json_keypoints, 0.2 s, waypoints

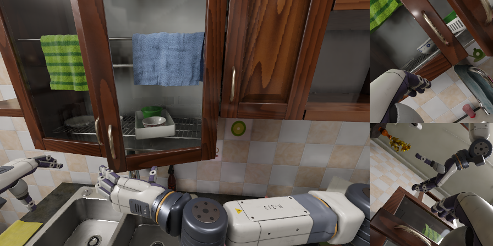R 464 172 1373, 91 41 0, -41 91 0, 96, tips 15 -10 124, 21 103 125, 4 104 125, -12 104 122, -28 103 103. L 479 435 1309, 50 0 -87, -87 0 -50, 96, tips 15 12 123, 21 -106 124, 4 -106 125, -13 -107 122, -28 -104 102. Base. Head 6 21. Camera 141 9 1636, 93 9 -35, 10 -100 0
{"right": {"points": [354.4, 123.5, 1373.3, 487.6, 119.2, 1373.4, 440.5, 225.2, 1373.5], "thumb": [15.1, -9.9, 123.7], "index": [21.0, 102.9, 125.0], "middle": [4.0, 103.9, 125.4], "ring": [-12.5, 104.1, 121.8], "little": [-28.1, 102.7, 103.2]}, "left": {"points": [418.7, 435.0, 1412.7, 428.6, 435.3, 1279.8, 529.0, 435.1, 1337.9], "thumb": [15.0, 12.0, 123.1], "index": [21.1, -105.7, 124.2], "middle": [4.0, -106.2, 125.3], "ring": [-12.6, -106.9, 121.5], "little": [-28.2, -104.4, 102.2]}, "base": [0.0, 0.0, 0.000], "head": [0.098, 0.361]}

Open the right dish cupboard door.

{"right": {"points": [367.4, 144.8, 1376.3, 496.4, 150.1, 1376.4, 457.7, 237.1, 1376.5], "thumb": [15.1, 3.1, 124.7], "index": [21.0, 89.9, 125.0], "middle": [4.0, 91.9, 125.4], "ring": [-12.5, 93.1, 121.8], "little": [-28.1, 95.4, 107.2]}, "left": {"points": [419.7, 435.1, 1412.2, 429.6, 435.7, 1279.3, 530.0, 435.6, 1337.4]}, "base": [-0.1, 0.0, 0.000], "head": [0.095, 0.358]}
